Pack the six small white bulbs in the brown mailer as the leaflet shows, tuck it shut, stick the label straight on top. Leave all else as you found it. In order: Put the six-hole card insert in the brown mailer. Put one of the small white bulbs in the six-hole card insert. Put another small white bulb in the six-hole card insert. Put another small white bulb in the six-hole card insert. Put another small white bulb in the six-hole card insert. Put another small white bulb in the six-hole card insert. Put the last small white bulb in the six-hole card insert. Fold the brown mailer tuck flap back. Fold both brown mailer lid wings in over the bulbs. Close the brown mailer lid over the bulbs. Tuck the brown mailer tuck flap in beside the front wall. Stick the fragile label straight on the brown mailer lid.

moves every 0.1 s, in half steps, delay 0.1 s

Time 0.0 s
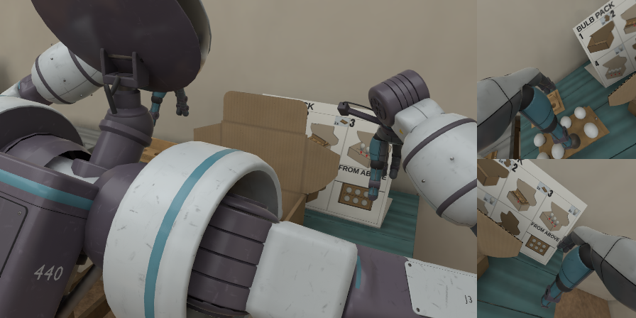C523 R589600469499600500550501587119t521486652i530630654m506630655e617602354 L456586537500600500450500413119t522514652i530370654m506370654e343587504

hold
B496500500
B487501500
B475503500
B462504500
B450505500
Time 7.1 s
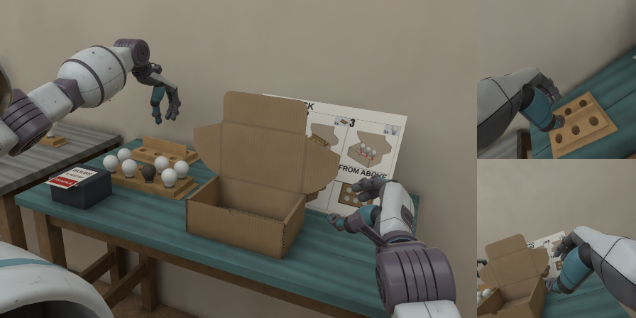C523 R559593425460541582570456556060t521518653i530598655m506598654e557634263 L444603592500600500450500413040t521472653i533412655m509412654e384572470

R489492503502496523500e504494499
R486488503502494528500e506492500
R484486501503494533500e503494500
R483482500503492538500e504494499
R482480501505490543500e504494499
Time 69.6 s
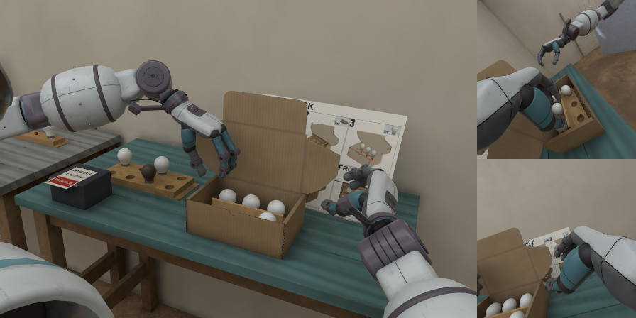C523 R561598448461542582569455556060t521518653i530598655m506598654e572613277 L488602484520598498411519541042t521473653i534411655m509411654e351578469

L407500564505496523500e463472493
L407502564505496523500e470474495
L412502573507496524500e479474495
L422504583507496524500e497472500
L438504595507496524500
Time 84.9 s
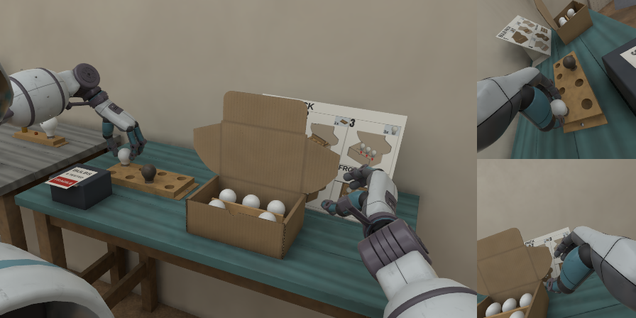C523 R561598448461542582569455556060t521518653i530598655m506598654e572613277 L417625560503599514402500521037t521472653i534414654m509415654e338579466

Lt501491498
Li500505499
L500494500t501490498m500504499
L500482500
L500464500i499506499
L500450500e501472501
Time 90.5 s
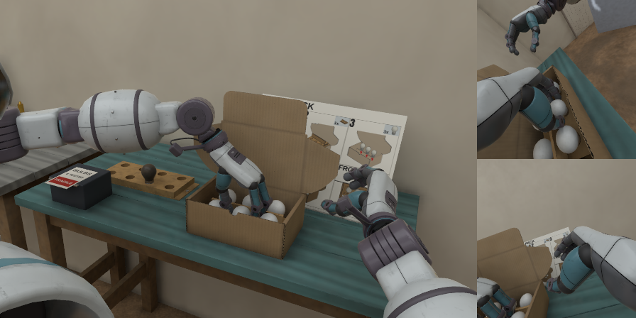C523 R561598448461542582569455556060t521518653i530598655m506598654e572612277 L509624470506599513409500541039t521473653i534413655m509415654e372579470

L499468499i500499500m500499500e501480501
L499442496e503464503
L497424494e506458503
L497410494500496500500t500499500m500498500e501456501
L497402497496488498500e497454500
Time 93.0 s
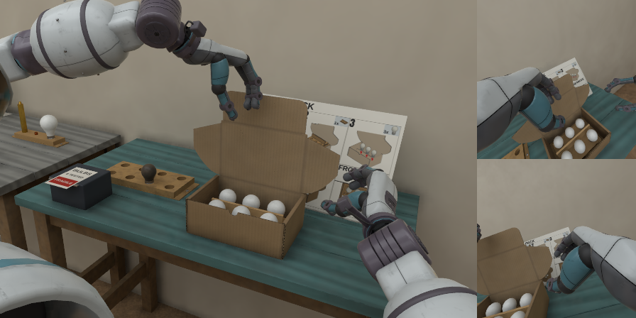C523 R561598448461542582569455556060t521518653i530598655m506598654e572612277 L507560476534594496437519425041t521473653i534412654m509412654e360547468

L502462520490466493500
L510466546492470494500
L518478568494480497500e528486498
L525492584499490499500e524494499
L524500583e525500501
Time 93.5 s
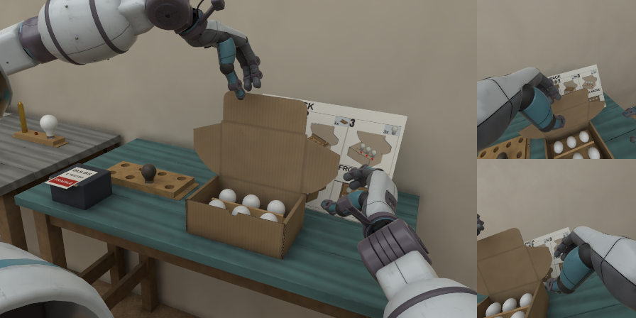C523 R561598447461542582569455556060t521518653i530598655m506598654e572612277 L509552487540592497458515410041t521473653i534412654m509412654e366542467

L521502568
L515502544501500499500
L505502520
hold
hold
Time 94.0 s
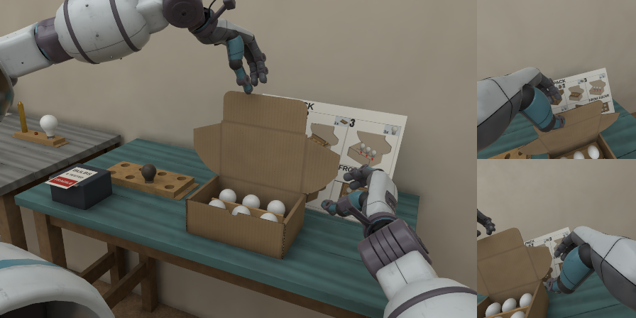C523 R561598448461542582569455556060t521518653i530598655m506598654e572612277 L513552499540592498459516410041t521473653i534412654m509412654e371543467

hold
R478508512 L501514501t500496500i500503500m500503500
R453518523 L501528501499500501500t500495500i500504500m500504500
R431528535 L500536503t500495500i500504500m500504500
R424530539500502500500 L497534503t500496500i500504500m500504500
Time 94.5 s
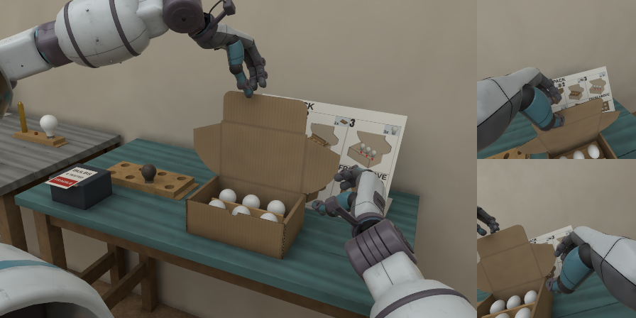C523 R555600450461542582569455556060t521518653i530598655m506598654e571617280 L513556499540592498459515410034t522469653i534415654m509415654e371545468

R436530531e472564546 L499532501t500496500i500504500m500504500
R456530520 L500530500t500496500i500504500m500504500
R479530509 L500518500t500496500i500505500m500504500
R491528503 Lt500496500i500505500m500504500
R499516501 Lt499496500i500505500m500504500
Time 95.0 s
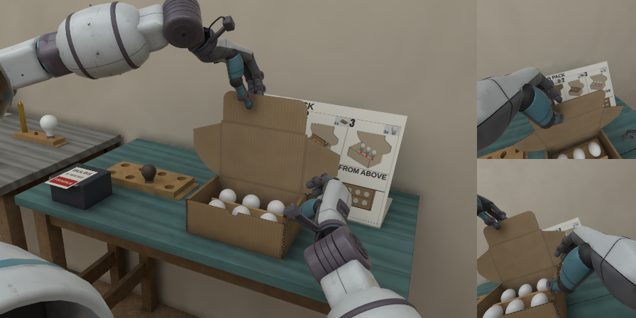C523 R543609457462542582570455556060t521518653i530598655m506598654e564632289 L513562499540592497459515410022t522463653i534422654m509421654e369549469

Lt499496500i500505500m500504500
Lt500496500i500505500m500504500
L500500500t500495500i499505500m500505500
Rt499499500 L497500494506500497500t500495500i499505500m500505500e489498500
R500502500 L493500487511500495500t500495500i500505500m500505500e477498499
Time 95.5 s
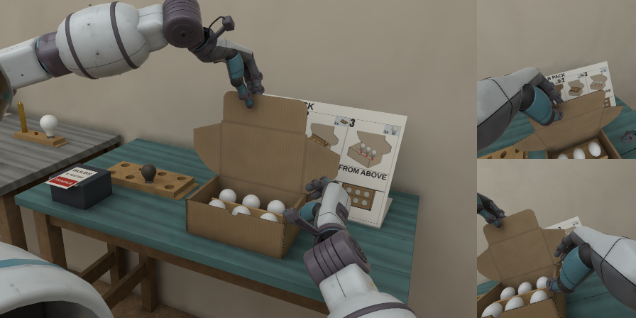C523 R543610457461542582570455556059t522518653i530598655m506598654e564633289 L513562499540592498459516410008t521457653i534430655m509428654e369549469

L492502483516500493500t500495500i500505500m500505500e476502501
Rt498499500 L491502481517500492500t500497500i500501500m500505500e473504501
Re497502503 L492504480521500491500t500498499i499502499m501500500e470512501
L491506479524500488500t500494498i499504498m500500499e470518501
Rt498498500 L489508477527500488500t501490497i499507498m500502498
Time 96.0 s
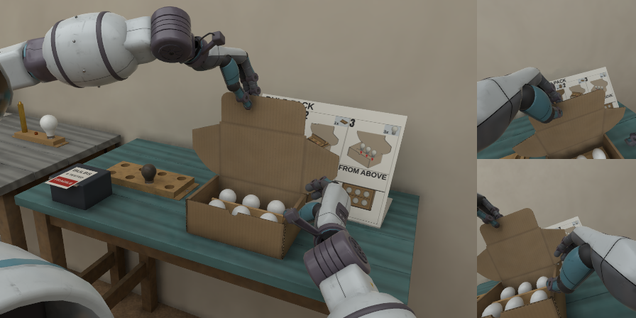C523 R543610456461542582570455556059t522519653i530598655m506598654e564633289 L511562495546588513461533414001t521454654i534432655m509433655e363549469

L489510477529500487500t501488496i499508497m499504498
Rt497498500 L491514476531500487500
Rt497497501 L489516477533500485500i498509497m500504498
L491520479534502484500e479538501
L492524480534502484500i497510497
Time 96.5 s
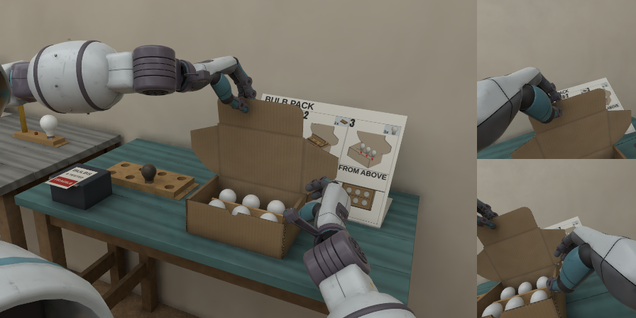C523 R543610456461542582570455556059t522519654i530598655m506598654e563633289 L508564489557574535467560427000t522452653i535431656m509433654e356557469

L492528483536500485500
Rt497496499 L493532484536500485500
L496534487534500487500
L496538490533500485500e494558500
L497542494534500484500t499492498m499505498e496558498
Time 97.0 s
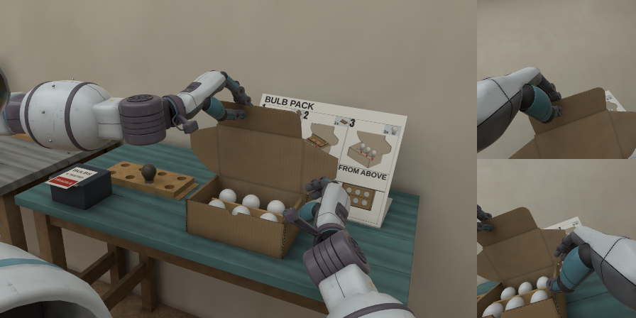C523 R543610456462542582570455556060t521518653i530598655m506598654e563633289 L506566484566552554477583449000t523450652i534429656m509432654e352569469

L500542497536500485500
L500542500536498485500t498493498i498513495
Rt497497500 L500540500534498484500
L501540501534500484500e504556493
L503540506536500485500i497509497e506546494
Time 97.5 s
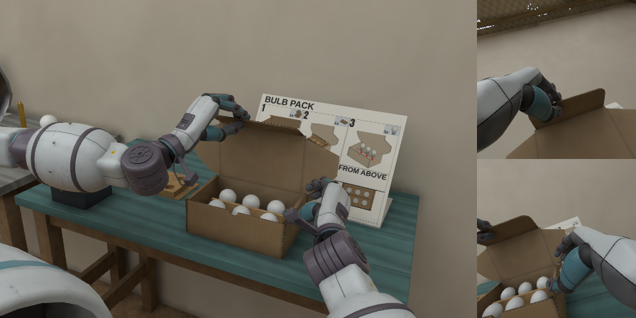C523 R543610456461542582570455556060t522517653i530598655m506598654e563633289 L505573482571523566490597477000t522451653i535432655m509432654e352584469

L503540509536500485500e509542495
L503540509533500485500i497510496
Rt496497500 L505534511531500487500
L507534516529500487500
Rt496498500 L507528516523500489500
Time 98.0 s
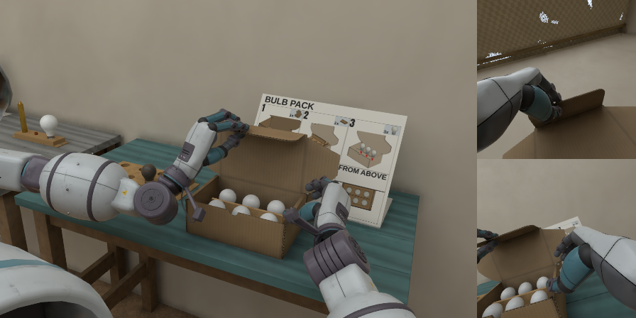C523 R543610456461542582570455556060t522517653i530598655m506598654e563633289 L506579483573493568503600507000t522451653i534432655m509432654e354595467

L505522514517500492500
L504514510510498496500
L503510509504498499500
L501504507
hold
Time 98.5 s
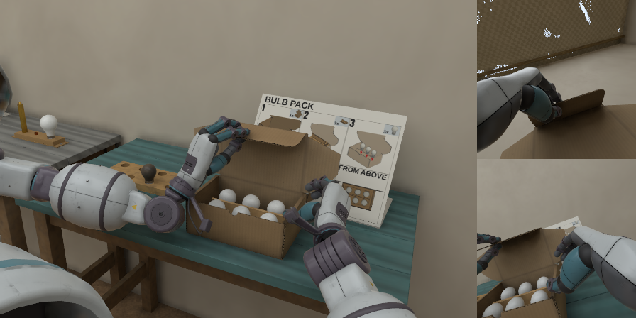C523 R543610456461542582570455556060t522517653i530598655m506598654e564633289 L506582485572482567508598518000t522451653i534432655m509432654e358599466

Lt500494498i499507498m500504498
L499500501496500501500t500498499i500502499m500501499e497490503
L499496499493500504500t500501500i500499500m500499500
L499494496491500505500
L497496494491500505500t500501500i499500500m500499500
L496494493490500504500t500501500i499500500
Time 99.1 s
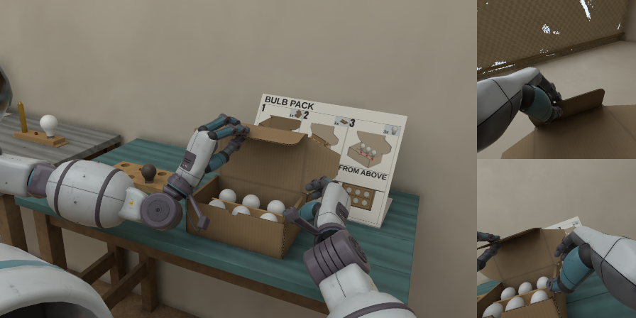C523 R543610456461542582570455556060t521517653i530598655m506598654e564633289 L506581484572487568506599513002t522452653i534430656m509431654e357597467

L497492494490500504500t500503500i500498499m500497500
Rt496499500 L496490493489500505500t500507500i500490500m500493500
L495486491487500507500t500510500i500491498m500489499
L493482487484500507500t500512500i499489498m499486499
L493480484483500508500t500512501i499487498m499485500
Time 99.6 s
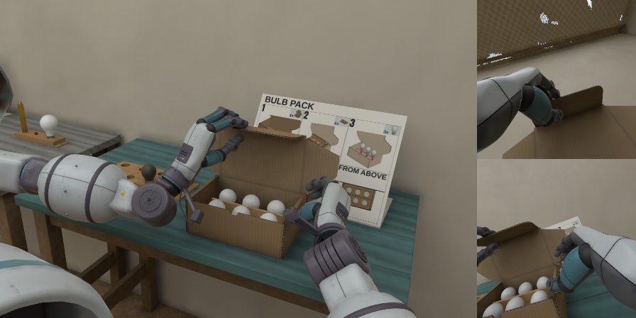C523 R543610456461542582570455556060t521518653i530598655m506598654e564633289 L505579482573497568501600503020t522460653i534420655m509421654e354596467

L486478483483500508500t500512500i499485498e483474502
L476476481481500509500t500512500i499484499m500493501e473470501
L452476479477498508500t500512500i500492501m501493501e453468498
L431478483473498506500t500509500i501498502m501494500e434470491
Rt495499499 L425492500468496498500e435486487
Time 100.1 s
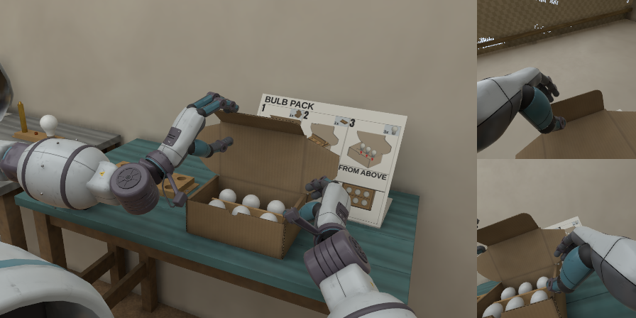C523 R543610456461542582570455556060t522517654i530598655m506598654e564633289 L497573476572515568494599485057t522479653i533400653m509404655e347590467

L433508520466494488500e448504486
L441522531465492484500e461516485
R504500502t496498500 L444524534466490482500e462516486
R508484500 L444520534466490482500e462512486
R516468499500502497500 L443522533466490482500e461510485
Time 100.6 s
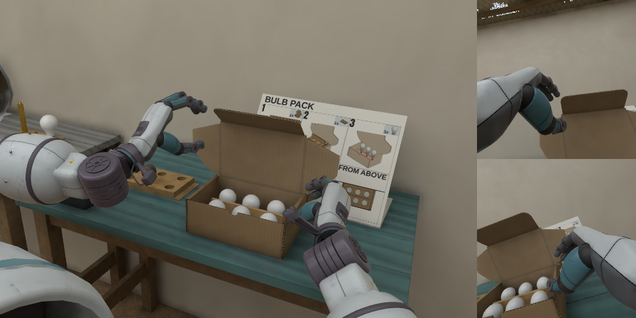C523 R543609457461542582570455556061t520517653i530598655m506598654e564633289 L480577482571527565507590456060t521482653i534401654m509402654e333590463

R532458502500508497500t499500500 L443520535466490482500e459506483
R551458507500516500500t503501500 L444522540466490482500e459504483
R573462513500522500500t504501500 L446524557466490482500e459500483
R589464518500526500500t503501500 L452526577466490482500e459496483
R597462521500530500500 L460526594466492485500e466494485
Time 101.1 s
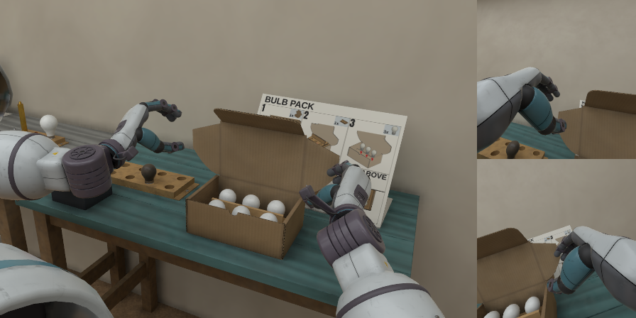C523 R556599458472542586576455547061t520517653i530598655m506598654e566630292 L466583493571535561524570433060t521482653i534402654m509402654e322591459

R597464521500530500500e498506544 L468524605471494487500e472492488
R591466526500530500500e497504552 L473524611473494489500e483492494
R585468535500526500500e496504562 L482520611476494490500e496494498
R564478555501518499500e491506575 L506514599483496494500e521500510
R542488570501512499500e488506583 L531508587490498496500e541504519
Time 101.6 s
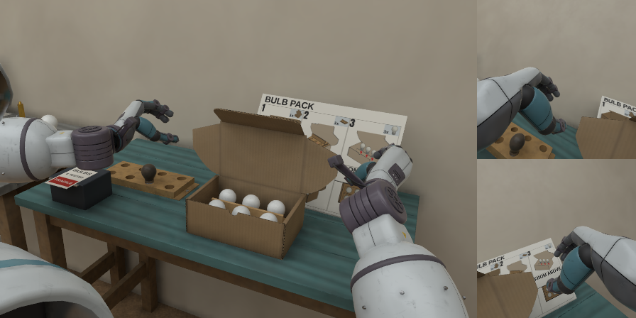C523 R581591465492542590585455529061t521517653i530598655m506598654e566630303 L459589520572542556535548419060t521482653i534402654m509402654e316590456

R524498568 L542502567e548506521
R513500554 L537502550e545504518
R505498531 L522498526
hold
hold
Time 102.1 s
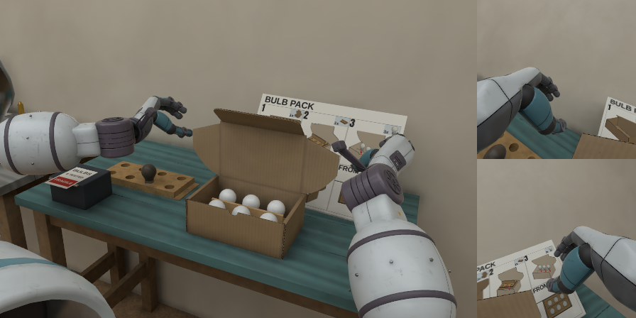C523 R586590479495542591586455526061t521517653i530598655m506598654e564630319 L467590534572542555536545418060t521482653i534402654m509402654e326590460

hold
hold
hold
R484500507 L517500492
R470500512 L529500484
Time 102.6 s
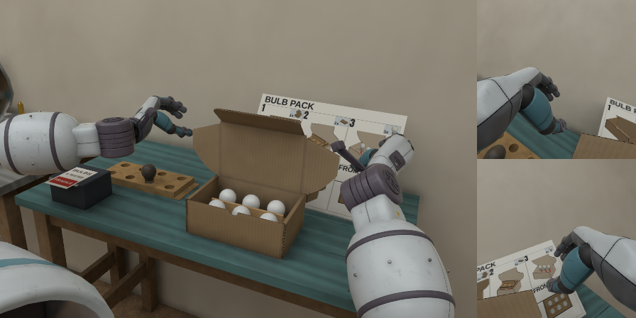C523 R585590479495542591586455525061t521517653i530598655m506598654e563630319 L467590534572542555536545418060t521482653i534402654m509402654e326590460

R466502505 L527500477
R473502492 L512500475
R479498481 L501500472e497496500
R479498478 L495500472
R482500478 L495500472
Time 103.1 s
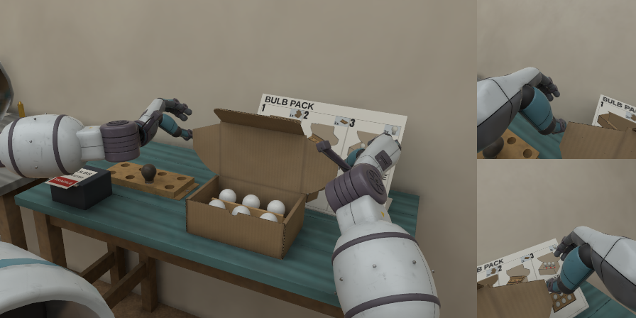C523 R578590478496542591586455525061t521517653i530598655m506598654e561633320 L471590527572542555536545418060t521482653i534402655m509402654e329592462

R482502478 L496500473
R478500477e505500479 L496500470
R474502475 L498500463
R462500475t502497501 L504500452e503500500
R454500475500498500500t504496501 L511502448t503504500e508500503
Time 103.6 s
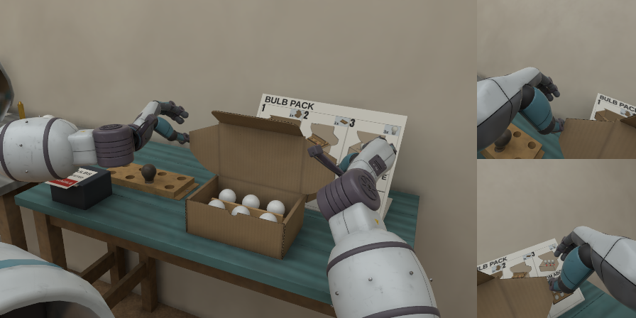C523 R573590471496542591585455525056t518521653i530598655m506598654e562634315 L469590519572542555536546418057t518479653i534402655m509402654e327592461

R452500482499492499500t505494501 L518500455499506501500t504506501
R462504492499488499500t505494500 L521502467500512503500t504507501
R470502501497484497500t504494500 L520500478501518504500t504506501
R473502504497480497500 L520502481501520504500
R472496505499474496500 L522496482503524503500
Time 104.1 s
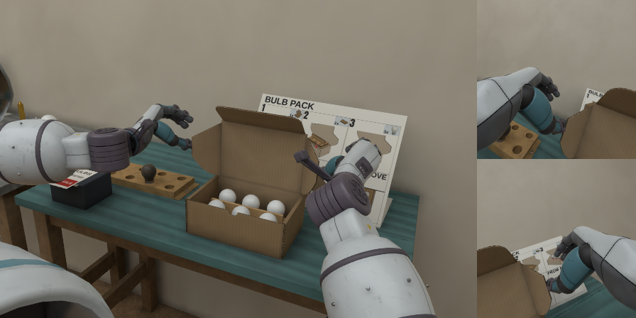C523 R563590468488543589582453534061t523517653i530598655m506598654e563634310 L473590510576544548527547416062t522484654i534402655m509402654e326591460

R472494508497470494500t501498500 L526494481504530504500e480484494
R473494512497466494500 L527492488503534506500t501501500e479474495
R476492515497462494500t500499500 L528492492501538507500
R480496517496460493500 L526494498503538506500t501500499
R484496518496462493500t500500501 L524494499503538506500t501500499
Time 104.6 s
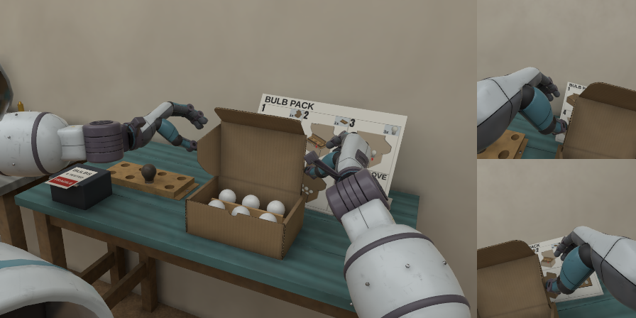C523 R555589471466547581566450556062t522516653i530598655m506598654e570621306 L481589505584547526499549413063t522484654i534402655m509402654e322587459

R488496514496468496500 L520496500503532506500t501499500
R491496511497474497500t500501500 L517496500501526504500
R493498510497478497500 L514496500501522504500
R494498508497480497500 L514496500501520504500t501499500e504472504
R496498510497482497500 L514498500501518501500e504472504
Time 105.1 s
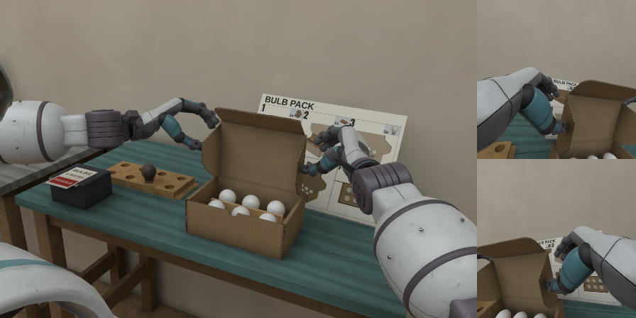C523 R551588474449551569547449572061t521517653i530598655m506598654e578598306 L485588504586551506475551417061t521483653i534402655m509402654e320582459

R497498511497484497500 L513498502501518501500e504472504
R493498510497484497500t502501500 L513498502501518504500
R493498510500482497500 L514498500501518504500t502500500
R490498512500478497500 L517498500501520504500
R490498515499474496500 L518498499501526504500
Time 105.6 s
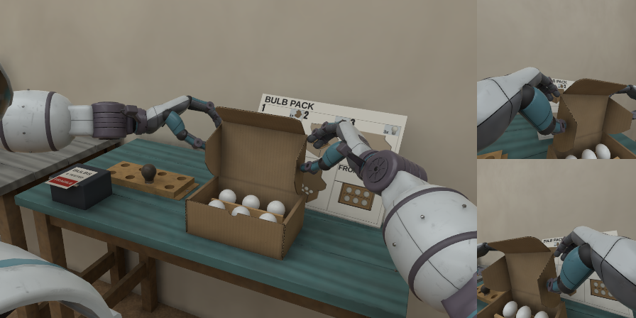C523 R549588476440553560533449579061t521517653i530598655m506598654e578595311 L489588504584553492461551424061t521482653i534402655m509402654e322574461

R487498518497470494500 L523496501503530506500
R485498519496468493500 L524494502503532506500
R483498517499468493500 L523496501504532507500
R483502502504476493500 L510500493508524503500t502498501
R483508485509486492500t501502500 L499506482513514499500
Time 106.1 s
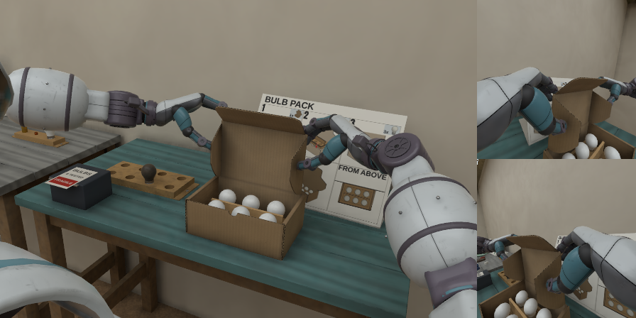C523 R545587479429557541508449585061t522517653i530599655m506598654e573604327 L494587503577558472440551439062t522484653i534402655m509402654e332553463

R481512471514494492500e499522473 L488516470516504496500
R481516466519498491500 L485518464519500493500t500498500
R482522467520500492500t500501500 L487522466519500491500t499498500
R485526470517500492500 L487526469519500491500
R485528470517500492500 L487528471519500491500
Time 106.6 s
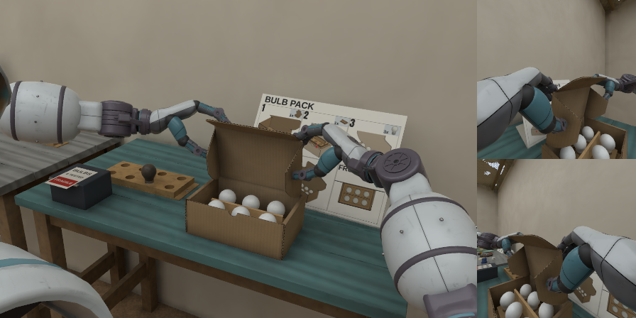C523 R541591472432557547500437577060t522519653i530599655m506598654e572610322 L491591495579558478440563450059t522481654i534402655m509401654e327562462

R485526470520500492500 L487528471517500489500t499500499
R484526471520498492500i500498500 L488526470517500489500t499501499
R485526473519498493500i500497500 L487526471517500489500
R485526473519498493500 L488526473519500491500t500502500
R485528473519500493500t501499501e482544473 L488526473519500491500
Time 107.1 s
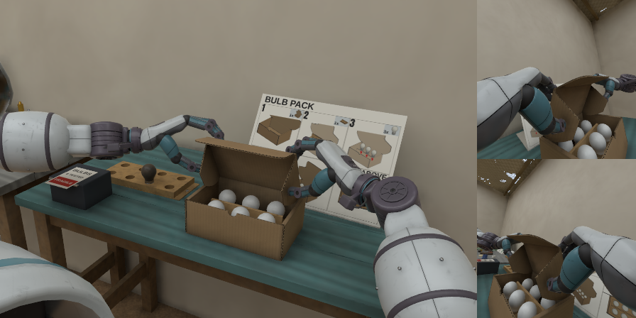C523 R538597465437554556494425566060t521519653i530600655m506598654e569621313 L487597488583554488446575462059t521481653i534402655m509401654e320584459

R485528476517500492500i500497500 L489528474519500491500
R488530478517500492500 L489530474517500489500t501501500
R488530481517498492500i500497500 L491528479516500490500
R490528484514498495500 L492526483514500492500t502501500
R493516490509498497500t502500499 L496514490t502500501i500501500
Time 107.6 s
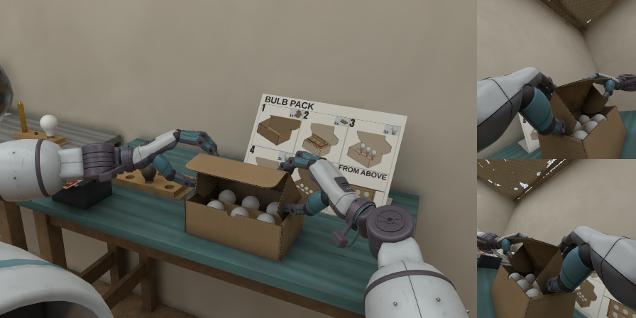C523 R535603459441549564488416553060t521517654i530599655m506598654e564633307 L485603482587549496452584475061t520483653i534401655m509401654e316604453

Ri500497499
R500500500500500500500 Lt502499501
hold
Lt502499500
R501498499499500501500t501499500i501500500m500503500 L499498501t502499500
R514488495493502504500t501495500i501504500m500506500 L488488508493504504500
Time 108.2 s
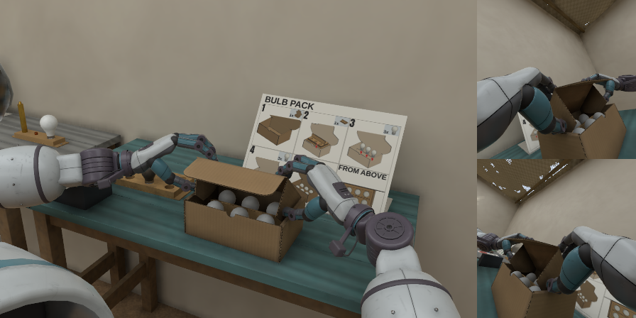C523 R534605458441548565487415551061t521517653i530598654m506598654e561636306 L484604482588548497453585477061t521483654i534402655m509402654e316609451

R530474488487504507500t501490500i500509500m500509500 L477476519487506507500t502498499
R546462481484504507500t501486500i500512500m500511500e534444478 L463462530484504507500
R556460480486502505500t500487500i499512500m500511500e533444480 L450460534487504507500t500499500
R565454482490502504500t499492500i499509500m500509500e527450485 L438456542491502505500t499501500
R564452483490504501500t499497500m500505500e526448486 L430458542496496504500t498501500
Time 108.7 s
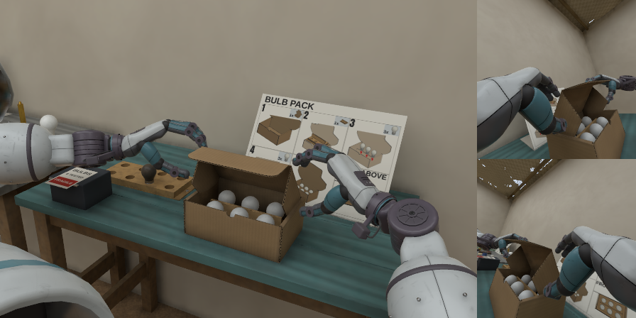C523 R544597454440552561493420560091t522501653i530613654m506613654e568627302 L476597488585551489448580470060t523481653i534402655m509402654e311592453

R547452488484510498500e533428480 L416476525500486503500
R524452496480516494500 L408490505506478503500
R506464500482514493500 L425502497507480502500
R497478500489510494500 L453504495506486500500
R498492504493508496500 L475510497503490500500
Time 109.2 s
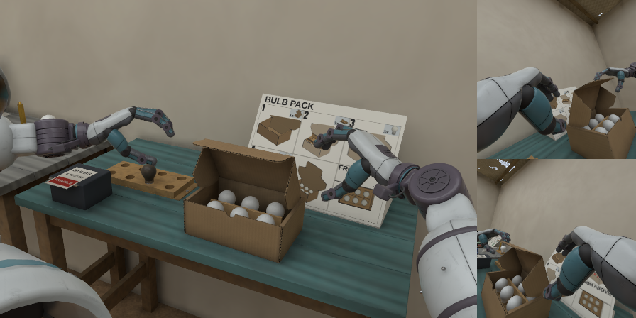C523 R552586452447561558496430571096t521500653i529616654m506616654e575609298 L456593492585553502451580465060t521482653i534402655m509401654e294585443

R501494504494508497500 L477508497503490500500
R497490503493506496500 L472504494503490500500
R494488500493506496500 L469504494504490502500
R493486501492506497500 L470506492504492502500
R496490501493506498500 L473508495503492500500
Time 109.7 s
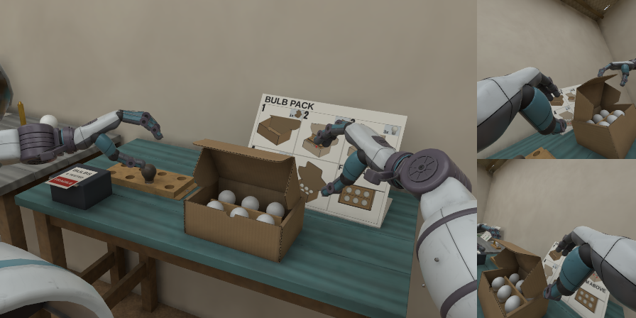C523 R552585453452567557499434575096t521500653i529616654m506616654e578602296 L449594491584554511453580463060t521482653i534402655m509401654e288591435

R497490503494506497500 L473506495503490500500
R497492503493506496500 L472506497503490500500
R497488503493506496500 L472504494503490500500e482538467
R496488501493506498500 L472506494503490500500e485540467
R496490501493506498500 L472508494504490502500e485538467
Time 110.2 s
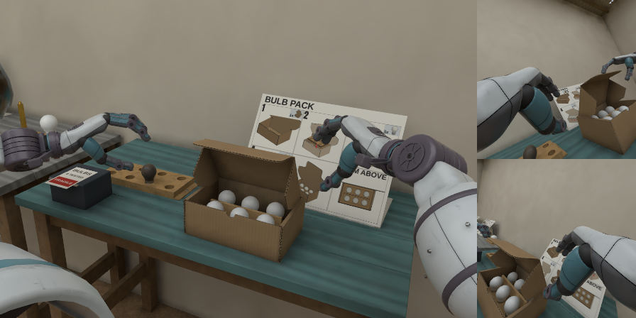C523 R552582454457571556501439579096t521500653i529616654m506616654e579595296 L442595490582553519456581461060t521482653i534402655m509401654e282599428

R497490503492506497500 L473506495504490502500
R497488503493506496500 L472506497503490500500
R496486504493508496500 L466506494504488499500
R493488504490508496500 L459508492506486500500
R493482504489510494500 L456508492507486502500
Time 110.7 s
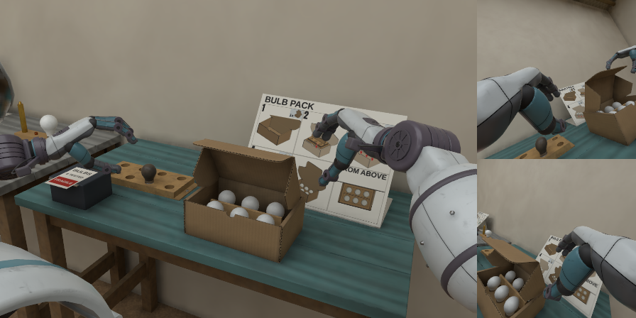C523 R551580455462576553505445583096t521500653i529616654m506616654e580590297 L434597489580553529460583460060t521482653i534402655m509401654e278608419

R493484504487510495500 L455508493506484503500
R494482506487510495500 L452508490504482502500e489556439
R493478507485514493500 L438510487507478502500e496584415
R488472508479518490500 L421514484510474502500e498596394
R474468514475520488500 L407516481513468502500e503596378
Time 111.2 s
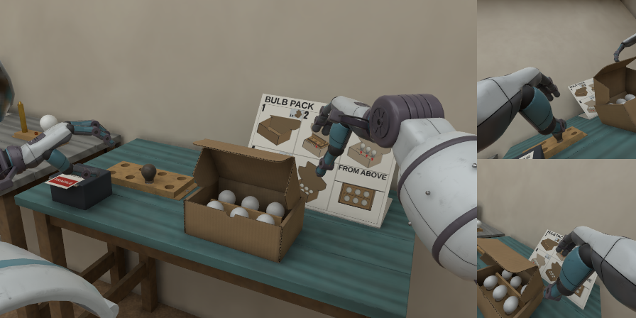C523 R550575456471584546511455589096t521500653i529616654m506616654e581583301 L420599487573552544465584460060t521482653i534402655m509401654e275622402

R460474522475522488500 L400518479513464502500e509592370
R444478531473524487500 L396518486513462502500e519586369
R426488538472524488500e483448607 L394518493511464503500e530580375
R411492543472524488500e475444621 L404524501513464505500e546582386
R403496546472524485500e464442631 L418536507513464502500e565586400
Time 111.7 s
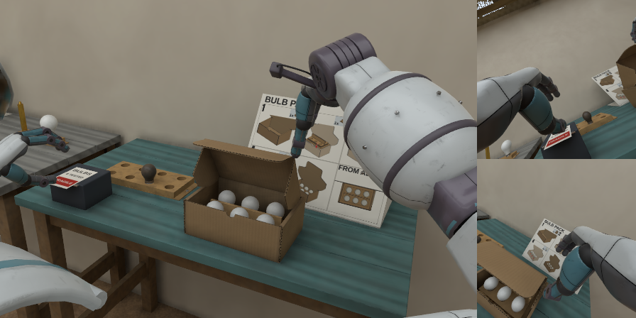C523 R537570462487595529526475593096t521500653i529616654m506616654e579573321 L393602485554546570476588460060t521482653i534402655m509401654e278644370

R401498547472524485500e453442636 L446544504511470500500e577588418
R404498547472522488500e443440634 L476544501508476500500e582580435
R418500539476518490500 L497532497504486502500e562554460
R437498530482514490500 L503514497
R463500516489508494500
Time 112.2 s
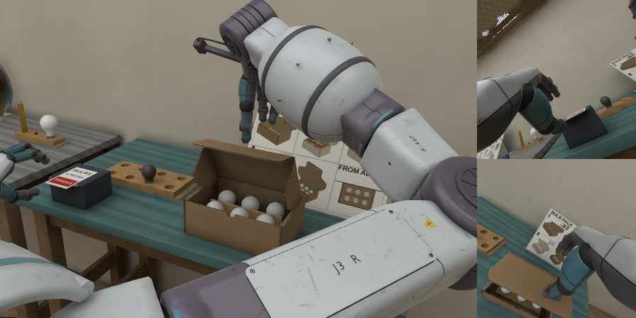C523 R515570472500600508542493590096t521500653i529616654m506616654e568558353 L383611486538541583483591463060t521482653i534402655m509401654e295664350

hold
hold
R501500499500500500500
R500500500
hold
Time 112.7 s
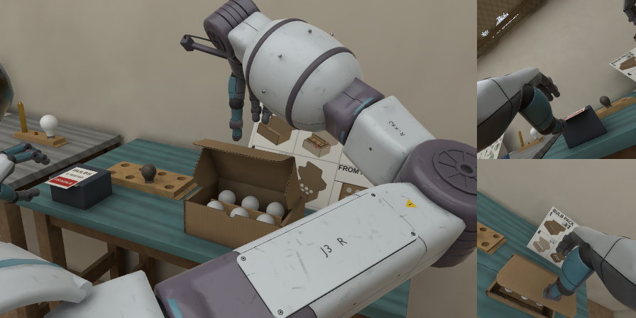C523 R512570473502600505545495589096t521500653i529616654m506616654e564556359 L383611486538541583483591463060t521482653i534402655m509401654e295664350

hold
R499520499 Lt500498500i500502500m500502500
R497540497 Lt500494500i500506500m500506500
R495552491499500501500 Lt500491500i500509500m500509500
R492550483496500501500 Lt500489500i500511500m500510500
